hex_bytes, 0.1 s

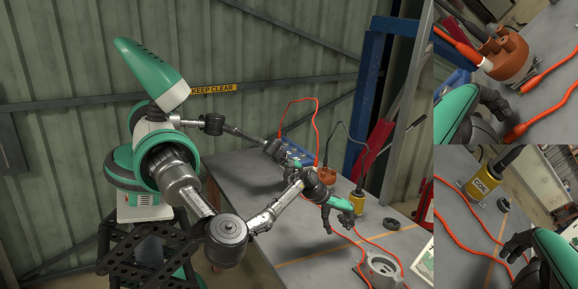R 374 608 739, 15 97 -17, 96 -11 24, 46, tips 15 16 125, 24 77 125, 7 77 126, -10 40 66, -21 39 59. L 312 634 1075, 2 99 12, -91 7 -40, 37, tips 15 -21 124, 24 -72 125, 7 -73 125, -10 -40 66, -21 -39 60. Base. Camera 673, -1 39 92, 100 3 0

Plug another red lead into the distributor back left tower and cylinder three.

80080080080080080085C8008008008008008008008008008008008008008008008077FC851800800800B1280080080080080F80080080D800800800800800800800800800800
